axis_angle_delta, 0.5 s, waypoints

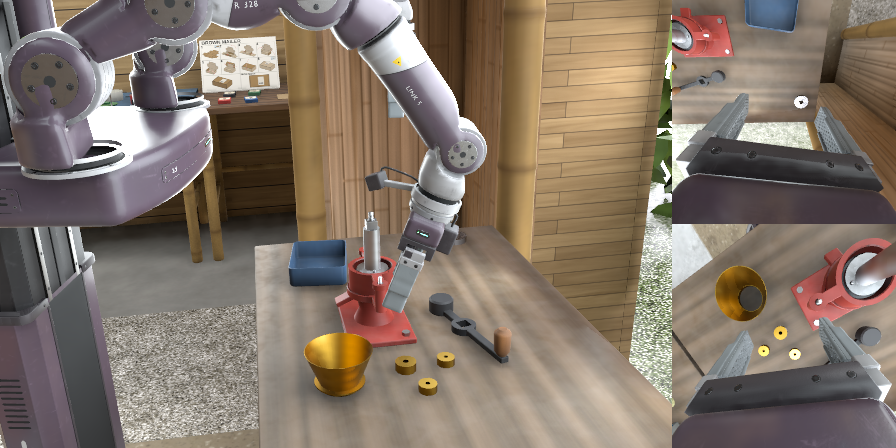R 455 -76 129, -36 5 -93, 14 99 0, 94. L 455 320 319, 0 0 -100, 0 100 0, 94. Base. Camera 453 -956 552, -9 93 -35, 100 8 -5

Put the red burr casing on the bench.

right position: -3.3 8.5 1.2; rotation: 0.12 0.17 -0.98 56.6
left position: 0.0 0.0 0.0
base: 0.0 0.0 0.0
